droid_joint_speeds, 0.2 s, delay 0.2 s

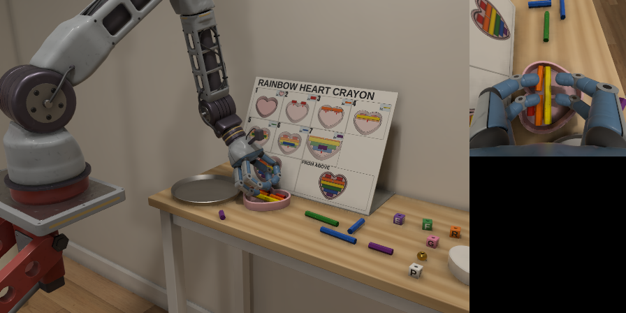R joints 13 47 121 94 -42 73, 706 -267 36, -4 -67 -74, -100 6 0, 22, tips 18 -19 130, 18 19 130, -18 19 130, -18 -20 131. Torso joints 426. Base. Camera -235 -923 535, 73 59 -33, 62 -78 -3

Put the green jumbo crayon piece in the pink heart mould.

[0.00, 0.00, 0.00, 0.00, 0.00, 0.00, 0.83, 0.000, 0.000, 0.000, 0.000, 0.000, 0.000, 0.000, 0.000, 0.000, 0.000, 0.000, 0.000, 0.000, 0.000, 0.000, 0.00]
